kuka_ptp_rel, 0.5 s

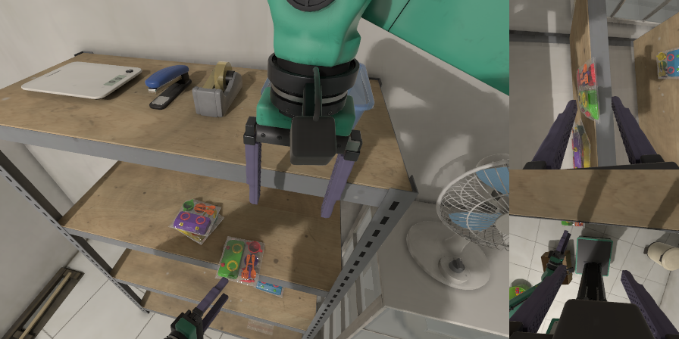R joints 114 17 -79 87 -67 109 -104, 330 22 418, 0 0 -100, 0 -100 0, 80. L joints -30 55 -44 122 94 41 30, 331 150 19, 91 -28 -29, -31 -2 -95, 50. Torso joints 915. Camera 133 21 655, 70 17 -69, 24 -97 0

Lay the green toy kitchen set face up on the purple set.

R: PTP_REL {A1 -0.03, A2 -0.03, A3 -0.04, A4 -0.13, A5 -0.04, A6 0.00, A7 -0.12}
L: PTP_REL {A1 2.72, A2 -1.65, A3 0.58, A4 -1.44, A5 2.40, A6 -2.87, A7 -1.60}
L: GRIP(45.7)
